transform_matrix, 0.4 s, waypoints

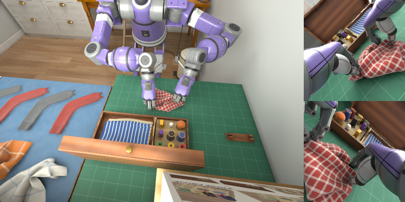R 553 105 775, -3 0 -100, 99 12 -3, 30, tips 15 25 124, 23 69 125, 6 70 125, -10 40 66. L 536 238 803, 3 -1 -100, -95 31 -3, 0, tips 15 -40 126, 24 -54 126, 9 -51 127, -10 -43 56. Base. Camera 976 161 1379, -58 -7 -81, -12 99 0
right matrix: -0.124 0.992 -0.029 0.553 0.992 0.124 -0.001 0.105 0.002 -0.029 -1.000 0.775; gripper: 0.030; thumb: 0.015 0.025 0.124; index: 0.023 0.069 0.125; middle: 0.006 0.070 0.125; ring: -0.010 0.040 0.066
left matrix: -0.312 -0.949 0.034 0.536 -0.950 0.312 -0.007 0.238 -0.004 -0.035 -0.999 0.803; gripper: 0.000; thumb: 0.015 -0.040 0.126; index: 0.024 -0.054 0.126; middle: 0.009 -0.051 0.127; ring: -0.010 -0.043 0.056
base: 0.000 0.000 0.000

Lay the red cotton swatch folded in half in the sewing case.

right matrix: -0.124 0.992 -0.030 0.546 0.992 0.124 -0.001 0.104 0.002 -0.030 -1.000 0.774; gripper: 0.022; thumb: 0.015 0.029 0.124; index: 0.023 0.066 0.125; middle: 0.006 0.066 0.125; ring: -0.010 0.040 0.065
left thumb: 0.017 -0.067 0.116; index: 0.021 -0.044 0.122; middle: 0.005 -0.038 0.120
